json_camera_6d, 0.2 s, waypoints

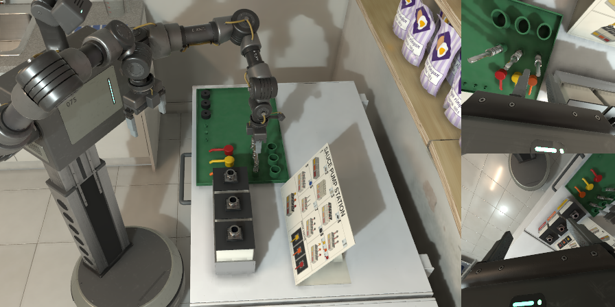R -238 -96 1296, 0 67 74, 58 -60 55, 110. L 104 -28 1728, 0 68 74, 5 74 -67, 34. Base. Camera 1434, 0 -67 -74
{"right": {"position": [-0.238, -0.096, 1.296], "rotation": [-0.818, -0.426, 0.387, 0.575, -0.603, 0.552], "gripper": 0.110}, "left": {"position": [0.104, -0.028, 1.728], "rotation": [0.999, -0.041, 0.035, 0.054, 0.736, -0.675], "gripper": 0.034}, "base": [0.000, 0.000, 0.000]}

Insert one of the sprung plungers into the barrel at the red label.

{"right": {"position": [-0.237, -0.096, 1.295], "rotation": [-0.818, -0.426, 0.388, 0.576, -0.603, 0.552], "gripper": 0.110}, "left": {"position": [0.105, -0.009, 1.748], "rotation": [0.999, -0.041, 0.034, 0.054, 0.735, -0.676], "gripper": 0.034}, "base": [0.000, 0.000, 0.000]}
